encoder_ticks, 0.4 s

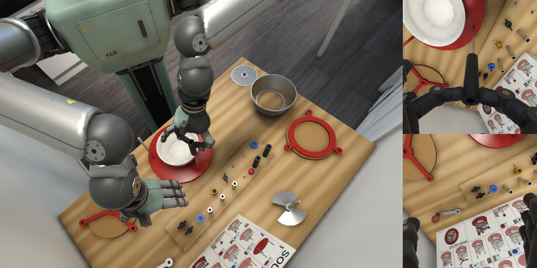R joints 126 8 -124 76 -72 41 64, 604 -78 284, 0 1 -100, 0 100 1, 126, tips 0 -75 145, 23 74 147, 0 74 147, -23 74 147. L joints 122 34 -103 121 -67 15 41, 477 68 264, 16 -22 -96, 76 65 -2, 13, tips 0 17 128, 23 -78 145, 0 -14 130, -23 -78 145. Torso joints 778. Base. Camera 745 38 873, -42 10 -90, 37 92 -7
3478,2144,641,2913,1228,2511,2770,126,0,-75,145,23,74,147,0,74,147,-23,74,147,3432,2440,872,3426,1286,2224,2512,13,0,17,128,23,-78,145,0,-14,130,-23,-78,145,778,0,0,2048

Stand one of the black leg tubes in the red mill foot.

3478,2143,641,2912,1228,2511,2770,126,0,-75,145,23,74,147,0,74,147,-23,74,147,3417,2449,867,3440,1297,2193,2512,0,0,12,126,23,-78,145,0,-4,125,-23,-79,145,778,0,0,2048
